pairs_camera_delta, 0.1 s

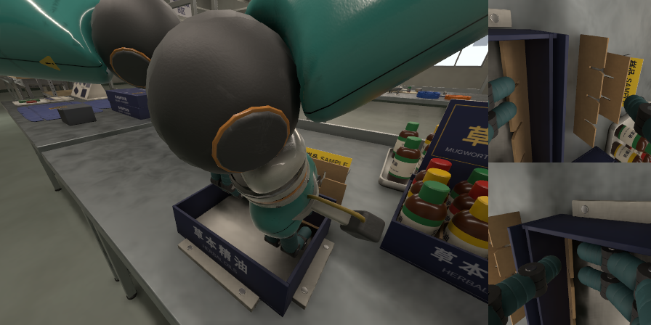R 83 81 282, 39 48 79, -49 83 -26, 13, tips 0 -16 145, 12 14 146, -12 14 146. L 15 0 351, 42 43 80, 47 -86 21, 90, tips 0 55 146, 12 -52 147, -12 -53 147. Base. Head 6 27. Camera 251, 0 -89 -45

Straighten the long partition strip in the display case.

R: position x=+4 y=+5 z=+8 rotation rx=+0.0 ry=-0.1 rz=+0.0 grip=+1 thumb thumb_x=+0 thumb_y=-1 thumb_z=+0 index index_x=+0 index_y=+0 index_z=+0 middle middle_x=+0 middle_y=+0 middle_z=+0 | L: position x=+1 y=+1 z=+3 rotation rx=+0.7 ry=+0.3 rz=-0.5 grip=-2 thumb thumb_x=+0 thumb_y=+0 thumb_z=+0 index index_x=+0 index_y=+4 index_z=+1 middle middle_x=+0 middle_y=+0 middle_z=+0 | base forward=+0 left=+0 turn_left=+0.0
